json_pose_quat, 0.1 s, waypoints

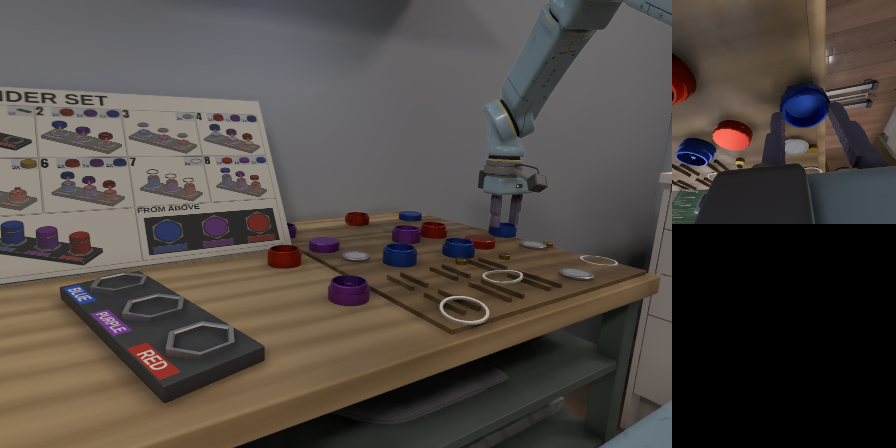R 616 -274 39, 0 1 -100, -1 -100 -1, 44. Base. Camera 73 430 206, 83 -51 -21, -52 -85 2
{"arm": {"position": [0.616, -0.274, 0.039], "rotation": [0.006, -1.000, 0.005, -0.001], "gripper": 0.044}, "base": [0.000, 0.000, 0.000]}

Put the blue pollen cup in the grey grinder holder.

{"arm": {"position": [0.617, -0.269, 0.062], "rotation": [0.000, -1.000, 0.000, 0.000], "gripper": 0.035}, "base": [0.000, -0.001, 0.000]}
